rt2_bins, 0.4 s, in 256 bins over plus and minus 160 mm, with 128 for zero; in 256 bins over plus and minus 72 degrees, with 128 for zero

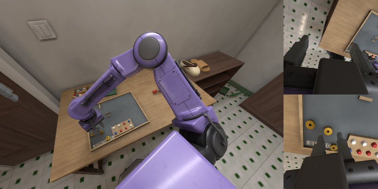R 426 6 71, 0 -1 -100, 18 -98 1, 29. L 600 241 316, 0 0 -100, 0 -100 0, 94. Base. Head -39 49. Camera 111 -48 597, 51 -42 -75, -63 -78 0

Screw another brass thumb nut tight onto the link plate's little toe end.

0 128 129 125 128 128 128 178 128 128 128 128 128 128 0 128 128 128 128 128
